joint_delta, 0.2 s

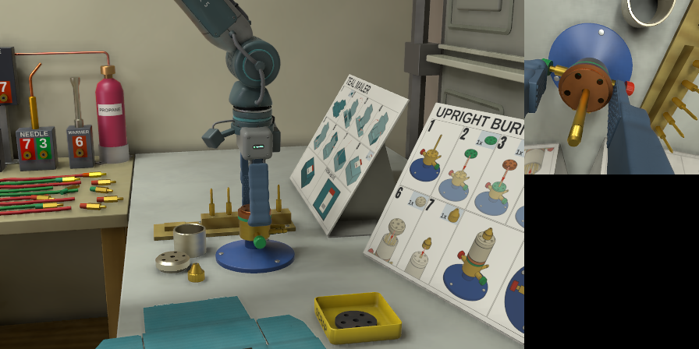R joints 12 52 87 7 40 5, 645 -111 83, 2 7 -100, 38 92 8, 69. Torso joints 229. Base. Camera 97 -1012 427, 52 82 -26, 84 -54 -1

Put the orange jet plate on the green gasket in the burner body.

R500500500500500500500 B500500500
